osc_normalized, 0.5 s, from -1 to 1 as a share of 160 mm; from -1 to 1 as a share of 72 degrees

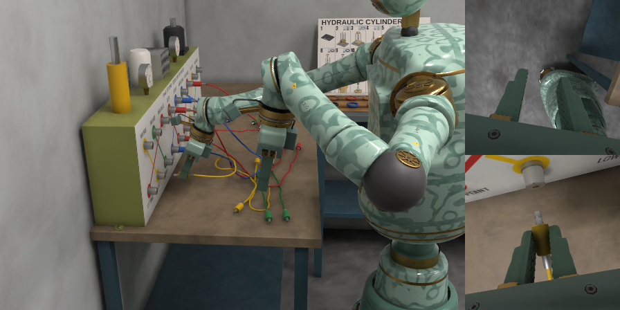R 636 -136 906, 42 1 -91, 1 -100 -1, 17. L 372 333 1113, 18 0 -98, 1 -100 0, 33. Base. Camera 297 1329 1586, 12 -91 -39, -99 -12 -3

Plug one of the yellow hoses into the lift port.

[0.163, -0.021, -0.036, 0.000, -0.038, -0.001, 1.00, 0.000, 0.000, 0.000, 0.000, 0.000, 0.000, 0.39, 0.000, 0.000, 0.000]
